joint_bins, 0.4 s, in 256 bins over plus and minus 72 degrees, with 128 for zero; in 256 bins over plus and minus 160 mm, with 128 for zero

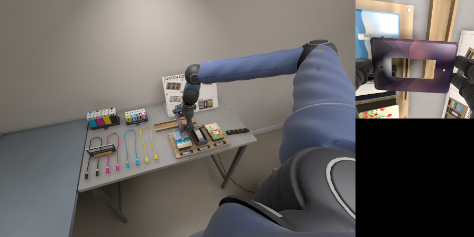R joints 95 67 -108 121 -71 -22 155, 675 -443 990, 29 -9 -95, 92 -24 30, 123, tips 0 -76 177, 15 70 178, -15 70 178. Torso joints 822. Base. Head -32 43. Camera 125 -53 1643, 62 -38 -69, -53 -85 0

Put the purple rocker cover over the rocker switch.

126 138 127 125 124 146 117 180 128 128 128 128 128 128 128 128 128 130 128 128 128 128 128
